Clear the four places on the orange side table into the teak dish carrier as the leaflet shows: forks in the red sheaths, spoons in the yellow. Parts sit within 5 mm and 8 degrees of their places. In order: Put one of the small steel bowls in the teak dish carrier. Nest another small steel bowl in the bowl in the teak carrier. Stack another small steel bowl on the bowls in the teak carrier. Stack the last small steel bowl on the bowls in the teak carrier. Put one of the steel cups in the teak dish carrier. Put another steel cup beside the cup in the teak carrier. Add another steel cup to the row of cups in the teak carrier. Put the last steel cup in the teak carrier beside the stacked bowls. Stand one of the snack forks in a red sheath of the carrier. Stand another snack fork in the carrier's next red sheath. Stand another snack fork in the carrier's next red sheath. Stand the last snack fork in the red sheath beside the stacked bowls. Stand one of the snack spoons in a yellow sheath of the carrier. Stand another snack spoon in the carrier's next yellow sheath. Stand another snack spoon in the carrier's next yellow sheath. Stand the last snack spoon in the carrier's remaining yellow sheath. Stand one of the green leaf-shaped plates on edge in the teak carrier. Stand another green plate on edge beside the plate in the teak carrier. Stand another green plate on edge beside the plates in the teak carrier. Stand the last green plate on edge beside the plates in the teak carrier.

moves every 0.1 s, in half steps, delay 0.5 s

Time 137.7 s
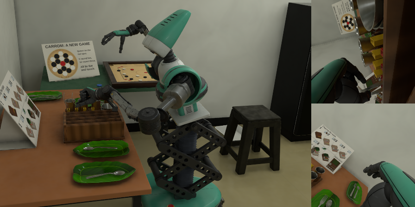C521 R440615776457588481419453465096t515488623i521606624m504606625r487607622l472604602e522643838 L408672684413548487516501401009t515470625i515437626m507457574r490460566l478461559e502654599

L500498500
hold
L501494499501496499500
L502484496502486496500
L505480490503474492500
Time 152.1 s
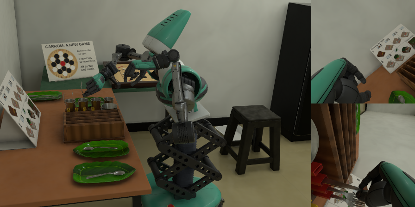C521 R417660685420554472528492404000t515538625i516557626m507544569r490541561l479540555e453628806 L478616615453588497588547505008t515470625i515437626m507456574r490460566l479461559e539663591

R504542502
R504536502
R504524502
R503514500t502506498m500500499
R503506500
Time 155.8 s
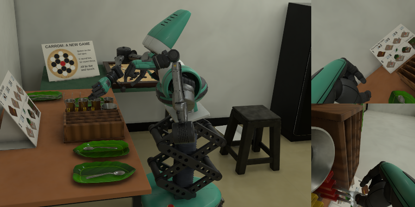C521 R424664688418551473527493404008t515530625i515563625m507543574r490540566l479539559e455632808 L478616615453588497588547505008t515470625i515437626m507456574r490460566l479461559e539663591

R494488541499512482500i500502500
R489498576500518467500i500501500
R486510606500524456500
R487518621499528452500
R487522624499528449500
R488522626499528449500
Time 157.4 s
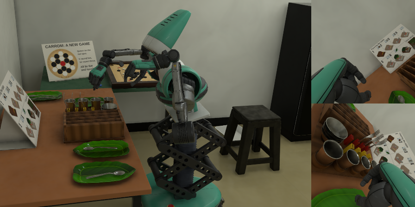C521 R419672752478598497470491405011t514528625i515565625m507543574r490540566l479539560e494633836 L478616615453588497588547505008t515470625i515437626m507456574r490460566l479461559e539663591

R494512620498512489500e510504502
R494510593
R496508564
R499502531501500499500
hold
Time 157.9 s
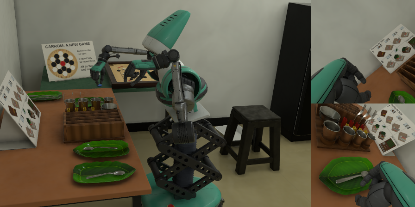C521 R418675787504600496451498413011t514528625i515565625m507543574r490540566l479539560e505636838 L478616615453588497588547505008t515470625i515437626m507456574r490460566l479461559e539663590

hold
R500500500
hold
B500496506
B500490515
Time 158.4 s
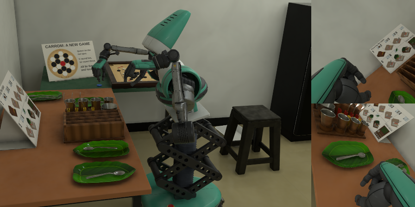C521 R417677809509599494446500416011t514528625i515565625m507543574r490540566l479539560e506636838 L478616615453588497588547505008t515470625i515437626m507456574r490460566l479461559e539663591

B499483526
B499477536
B499471546
B499465554
B500460562
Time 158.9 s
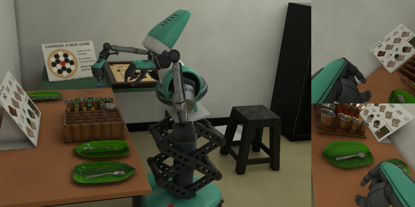C521 R416677808509599495447500415011t514528625i515565625m507543574r490540566l479539560e505636839 L480616615453588497588547507008t515470625i515437626m507456574r490460566l479461559e540663591

B500456569
B500452574
B500450577
B500449579
B500449579
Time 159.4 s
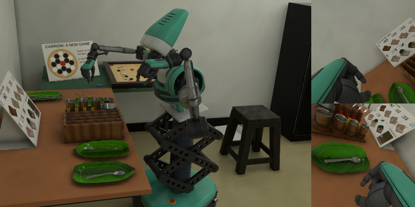C521 R399677800510599496462500407011t514528625i515565625m507543574r490540566l479539560e485636844 L494616620454588489586547521008t515470625i515437626m507456574r490460566l479461559e555663604

B501450578
B501452575
B500455570
B499459564
B499463558
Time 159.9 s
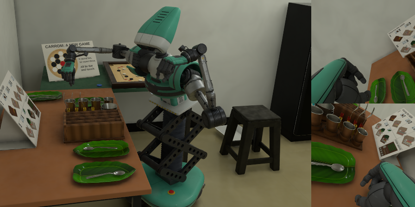C521 R371677777511599499493500400011t514528625i515565625m507543574r490540566l479539560e435636845 L517616636460588475575547547008t515470625i515437626m507456574r490460566l479461559e582663643

B499468550
B500474540
B500481529
B499488519
B499494509
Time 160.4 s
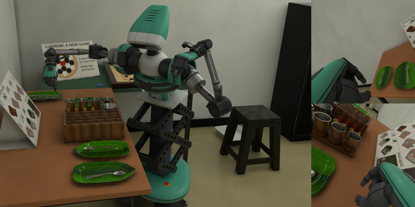C521 R354677752511599502519500402011t514528625i515565625m507543574r490540566l479539560e399636834 L532616653468588466560547564008t515470625i515437626m507456574r490460566l479461559e593663676

hold
hold
hold
hold
hold
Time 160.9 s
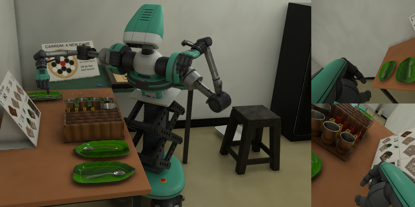C521 R350678741510599503528500404011t514528625i515565625m507543574r490540566l479539560e386636827 L536616660471588463554547570008t515470625i515437626m507456574r490460566l479461559e594663690

hold
hold
R488502511
R475508526
R457524545
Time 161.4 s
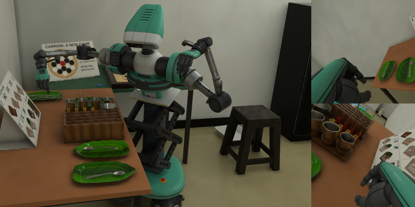C521 R350678741510599503528500404011t514528625i515565625m507543574r490540566l479539560e386636828 L536616660471588463554547570008t515470625i515437626m507456574r490460566l479461559e594663690

R441540560
R432544571500502500500
R429542577501504501500
R432536577501504501500
R439532570500504500500
R457532551
